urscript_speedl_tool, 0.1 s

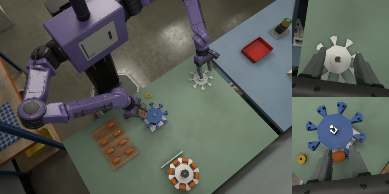R -46 1011 309, 48 87 -8, -15 0 -99, 35. L 307 1028 558, 26 86 -43, -85 0 -53, 57. Base. Camera 1133, -3 93 37, 100 3 0

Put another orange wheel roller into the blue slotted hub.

speedl(in_tool([-0.055, 0.237, -0.043, -0.35, -0.01, 0.61]), a=5) # right
rq_move(160) # right
speedl(in_tool([0.000, 0.000, 0.000, 0.00, 0.00, 0.00]), a=5) # left
rq_move(100) # left
set_base([0.000, 0.000, 0.00])
